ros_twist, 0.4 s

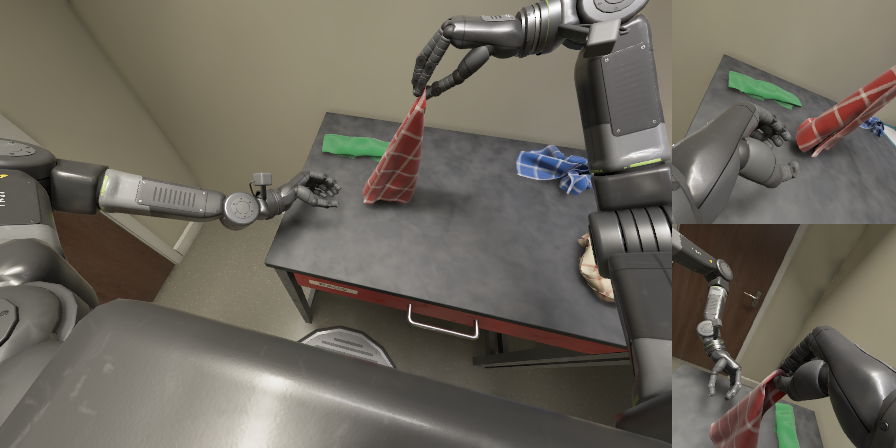R 497 -25 1165, -15 51 -85, 9 86 50, 0, tips 14 38 125, 17 50 125, 4 50 127, -13 47 122, -28 49 109. L 430 112 923, 15 -90 -41, -99 -17 0, 30, tips 15 -24 125, 21 -69 125, 4 -69 126, -13 -69 122, -28 -72 109. Base. Head 14 58. Camera 67 17 1409, 50 13 -86, 24 -97 0

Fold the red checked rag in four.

right_twist: {linear: {x: 0.000, y: 0.000, z: 0.000}, angular: {x: 0.00, y: 0.00, z: 0.00}}
right_gripper: {position: 0.000}
right_thumb: {thumb_x: 0.000, thumb_y: 0.000, thumb_z: 0.000}
right_index: {index_x: 0.000, index_y: 0.000, index_z: 0.000}
right_middle: {middle_x: 0.000, middle_y: 0.000, middle_z: 0.000}
right_ring: {ring_x: 0.000, ring_y: 0.000, ring_z: 0.000}
right_little: {little_x: 0.000, little_y: 0.000, little_z: 0.000}
left_twist: {linear: {x: -0.004, y: -0.040, z: -0.012}, angular: {x: 0.00, y: 0.00, z: 0.15}}
left_gripper: {position: 0.030}
left_thumb: {thumb_x: 0.000, thumb_y: 0.000, thumb_z: 0.000}
left_index: {index_x: 0.000, index_y: 0.000, index_z: 0.000}
left_middle: {middle_x: 0.000, middle_y: 0.000, middle_z: 0.000}
left_ring: {ring_x: 0.000, ring_y: 0.000, ring_z: 0.000}
left_little: {little_x: 0.000, little_y: 0.000, little_z: 0.000}
cmd_vel: {linear: {x: 0.000, y: 0.000}, angular: {z: 0.000}}
head: {pan: 0.00, tilt: 0.00}
